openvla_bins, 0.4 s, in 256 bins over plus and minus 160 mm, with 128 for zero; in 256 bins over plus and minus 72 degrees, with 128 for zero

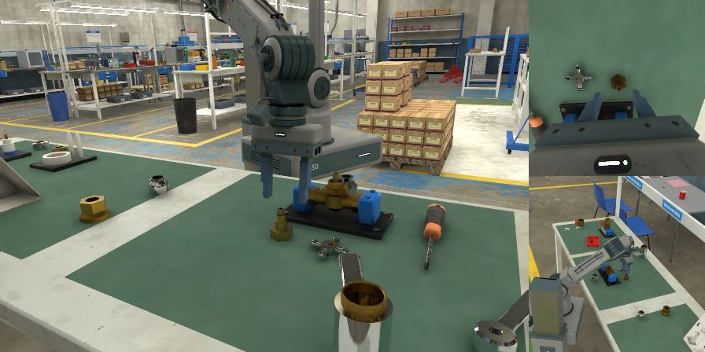R 36 30 671, 0 96 28, -90 -13 43, 56. Base. Camera 325, -4 -95 -32

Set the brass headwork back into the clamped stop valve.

123 132 126 131 127 124 130 128 128 128
